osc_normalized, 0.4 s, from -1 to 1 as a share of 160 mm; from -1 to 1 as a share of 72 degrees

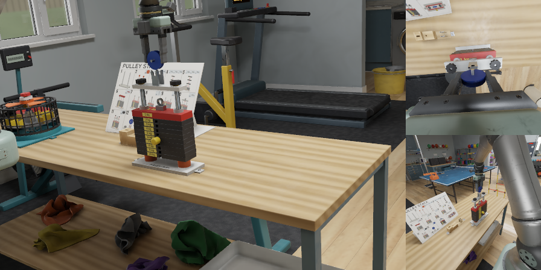R 489 -307 1121, -1 0 -100, 3 -100 0, 54. Base. Camera -536 -1310 1294, 74 61 -28, 61 -78 -9

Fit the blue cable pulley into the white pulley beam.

[-0.001, 0.005, -0.063, -0.007, -0.001, 0.000, 0.19, 0.000, 0.000, 0.000]
